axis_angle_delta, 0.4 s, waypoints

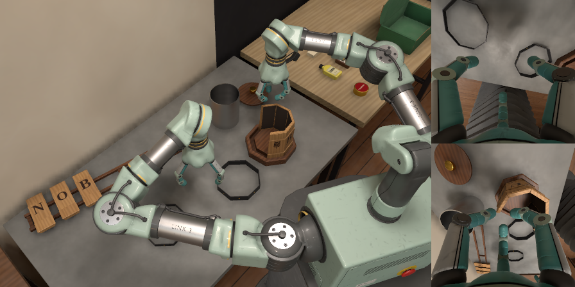R 567 29 208, 4 0 -100, -99 16 -4, 30, tips 0 -23 146, 20 11 146, -19 12 147. L 354 322 190, 0 -1 -100, 97 -26 0, 95, tips 0 55 147, 48 -28 147, -48 -28 146. Base. Camera -250 421 1131, 59 -14 -80, -28 -96 -3

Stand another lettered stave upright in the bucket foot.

right position: 0.0 0.1 0.2; rotation: -0.24 0.92 0.30 0.1; gripper: 2.9; thumb: 0.0 -0.1 0.0; index: 0.0 0.0 0.0; middle: 0.0 0.0 0.0
left position: 0.0 0.0 0.0; gripper: 9.4; thumb: 0.0 0.0 0.0; index: 0.0 0.0 0.0; middle: 0.0 -0.1 0.0
base: 0.0 0.0 0.0
